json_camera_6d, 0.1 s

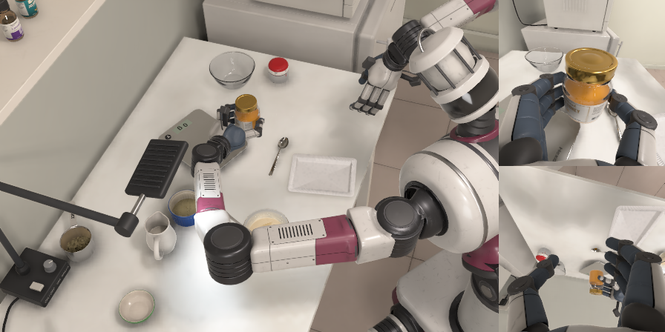R 294 -188 1663, -34 43 84, -12 86 -49, 72, tips 0 -46 145, 23 44 147, 0 44 146, -23 44 147. L -14 -129 1729, 39 -52 76, 92 27 -29, 61, tips 0 46 144, 23 -32 147, 0 -32 147, -23 -33 147. Camera 1379, -7 -63 -77
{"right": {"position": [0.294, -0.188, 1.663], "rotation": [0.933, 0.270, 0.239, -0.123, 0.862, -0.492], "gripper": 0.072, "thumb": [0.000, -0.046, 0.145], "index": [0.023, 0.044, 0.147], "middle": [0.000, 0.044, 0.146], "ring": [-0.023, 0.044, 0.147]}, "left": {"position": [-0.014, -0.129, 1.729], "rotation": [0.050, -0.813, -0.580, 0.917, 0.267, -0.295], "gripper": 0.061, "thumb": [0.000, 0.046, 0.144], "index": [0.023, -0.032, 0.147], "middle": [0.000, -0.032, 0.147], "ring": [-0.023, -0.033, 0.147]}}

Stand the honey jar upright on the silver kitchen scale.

{"right": {"position": [0.303, -0.188, 1.663], "rotation": [0.930, 0.259, 0.263, -0.109, 0.873, -0.476], "gripper": 0.072, "thumb": [0.000, -0.046, 0.145], "index": [0.023, 0.045, 0.147], "middle": [0.000, 0.044, 0.146], "ring": [-0.023, 0.045, 0.146]}, "left": {"position": [-0.067, -0.123, 1.733], "rotation": [0.018, -0.817, -0.576, 0.955, 0.185, -0.233], "gripper": 0.046, "thumb": [0.000, 0.008, 0.136], "index": [0.023, -0.011, 0.141], "middle": [0.000, -0.011, 0.141], "ring": [-0.023, -0.011, 0.141]}}
